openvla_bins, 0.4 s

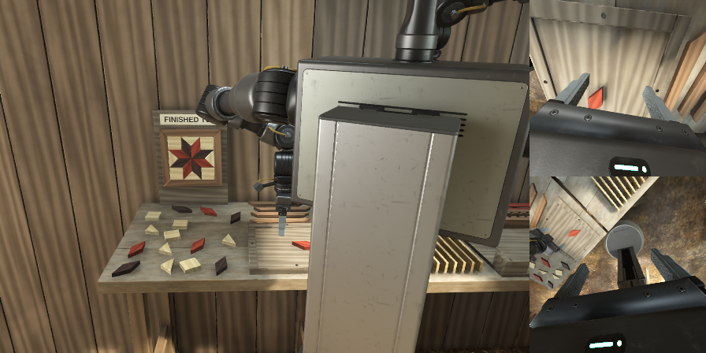R 364 -129 939, -2 94 35, 89 18 -43, 110. L 57 155 1244, -4 94 35, 8 -35 93, 95. Base. Camera 654, 2 -94 -35

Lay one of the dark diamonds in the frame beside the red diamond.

128 128 128 128 128 128 255 59 113 163 128 154 149 220 128 128 128
